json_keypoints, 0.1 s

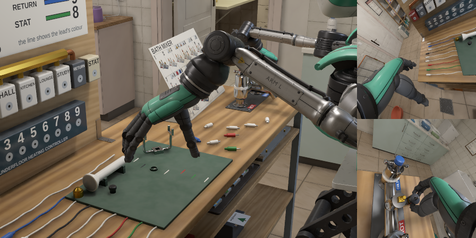R 499 -596 105, -1 0 -100, -58 -81 1, 26, tips 15 26 124, 24 67 126, 6 67 125, -10 42 57, -22 42 51. L 312 493 274, 1 0 -100, -88 -47 -1, 96, tips 15 12 123, 21 -106 124, 4 -106 125, -13 -107 122, -28 -104 102. Base. Camera -103 1175 648, 46 -81 -36, -87 -49 0
{"right": {"points": [499.9, -595.8, 225.3, 512.5, -577.3, 105.2, 485.7, -614.7, 105.4], "thumb": [14.9, 25.8, 123.9], "index": [24.1, 66.5, 125.6], "middle": [6.5, 67.2, 124.6], "ring": [-9.8, 41.9, 56.6], "little": [-21.9, 41.7, 50.8]}, "left": {"points": [310.4, 493.1, 393.8, 260.5, 465.7, 273.3, 362.6, 520.7, 274.3], "thumb": [15.0, 12.0, 123.1], "index": [21.1, -105.7, 124.2], "middle": [4.0, -106.2, 125.3], "ring": [-12.5, -106.9, 121.5], "little": [-28.1, -104.4, 102.2]}, "base": [0.0, 0.0, 0.000]}

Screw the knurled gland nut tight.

{"right": {"points": [500.3, -595.8, 225.9, 513.0, -577.2, 105.8, 486.4, -614.7, 106.0], "thumb": [14.9, 24.8, 123.9], "index": [24.1, 67.6, 125.6], "middle": [6.5, 68.3, 124.7], "ring": [-9.9, 41.7, 56.8], "little": [-21.4, 41.3, 51.3]}, "left": {"points": [310.8, 493.8, 393.3, 260.9, 466.2, 272.9, 363.0, 521.3, 273.8]}}
